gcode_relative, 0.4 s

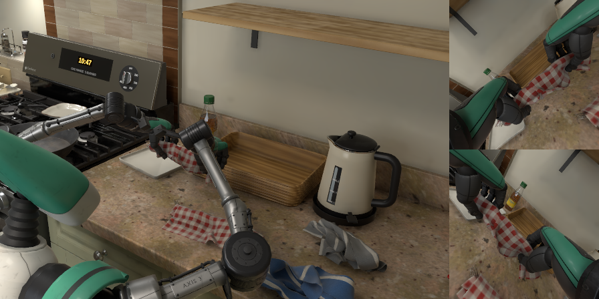R 644 -79 1039, 22 10 -97, 94 26 24, 1, tips 16 42 122, 21 58 125, 4 57 124, -13 53 122, -28 56 109. L 643 58 1045, 22 -9 -97, -94 26 -23, 8, tips 17 -38 123, 21 -60 124, 4 -62 124, -13 -61 122, -27 -61 110. Base. Camera -324 -737 1638, 77 48 -42, 54 -84 4

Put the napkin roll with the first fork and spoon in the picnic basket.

T1 G91 G1 X0.0 Y0.0 Z0.0 A0.0 B0.0 C0.0 S0.0
T2 G91 G1 X0.0 Y0.0 Z0.0 A0.0 B0.0 C0.0 S0.0
M100 (base) 12.7 -13.0 0.0
